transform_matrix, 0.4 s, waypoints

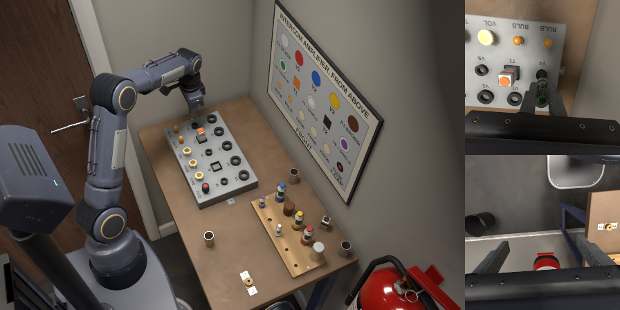R 329 -300 222, 0 0 -100, -3 100 0, 110. L 435 527 122, 0 0 -100, -3 100 0, 17. Camera 166 -464 1224, 23 56 -80, 92 -39 0
right matrix: -1.000 -0.028 0.005 0.329 -0.028 1.000 0.004 -0.300 -0.005 0.004 -1.000 0.222; gripper: 0.110
left matrix: -1.000 -0.027 0.002 0.435 -0.027 1.000 0.003 0.527 -0.002 0.003 -1.000 0.122; gripper: 0.017

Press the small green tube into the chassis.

right matrix: -1.000 -0.028 0.005 0.329 -0.028 1.000 0.005 -0.300 -0.005 0.005 -1.000 0.222
left matrix: -1.000 -0.026 0.002 0.436 -0.026 1.000 0.003 0.525 -0.002 0.003 -1.000 0.122; gripper: 0.000
